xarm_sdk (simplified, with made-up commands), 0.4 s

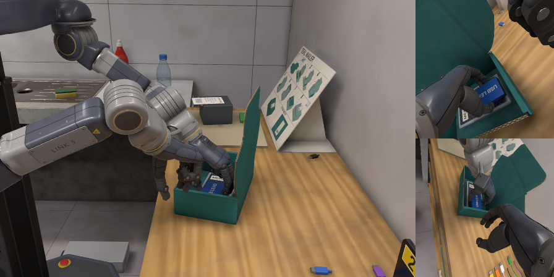R 540 -208 927, 0 0 -100, 48 88 0, 31, tips 14 23 125, 23 69 125, 7 69 125, -10 40 66, -21 39 59. L 581 -54 838, 1 0 -100, -100 1 -1, 45, tips 15 -16 124, 23 -76 125, 6 -76 125, -10 -43 56, -22 -42 51. Base. Camera 769 -844 1335, -23 89 -40, 97 25 1
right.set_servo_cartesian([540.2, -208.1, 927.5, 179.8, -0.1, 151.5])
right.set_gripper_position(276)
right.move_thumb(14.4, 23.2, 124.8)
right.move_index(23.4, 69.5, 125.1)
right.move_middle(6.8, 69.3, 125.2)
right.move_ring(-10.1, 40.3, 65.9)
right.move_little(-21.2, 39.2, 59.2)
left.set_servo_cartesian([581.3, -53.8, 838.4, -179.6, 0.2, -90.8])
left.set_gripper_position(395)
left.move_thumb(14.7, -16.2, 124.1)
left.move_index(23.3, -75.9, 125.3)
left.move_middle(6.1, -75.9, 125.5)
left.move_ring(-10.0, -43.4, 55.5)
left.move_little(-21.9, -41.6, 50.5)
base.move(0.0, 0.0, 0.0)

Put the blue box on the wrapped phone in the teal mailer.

right.set_servo_cartesian([540.3, -208.3, 927.4, 179.9, -0.1, 151.5])
right.move_thumb(14.5, 22.5, 124.4)
right.move_index(23.4, 69.1, 124.8)
right.move_middle(6.7, 69.4, 125.2)
right.move_ring(-10.2, 40.3, 66.1)
right.move_little(-20.9, 39.2, 59.2)
left.set_servo_cartesian([581.5, -53.5, 834.7, -179.5, 0.2, -90.8])
left.set_gripper_position(264)
left.move_thumb(15.3, -31.0, 121.5)
left.move_index(22.7, -69.0, 124.4)
left.move_middle(5.7, -68.5, 123.2)
left.move_ring(-10.1, -43.7, 55.4)
left.move_little(-21.1, -40.8, 51.2)
base.move(0.0, -0.2, 0.0)
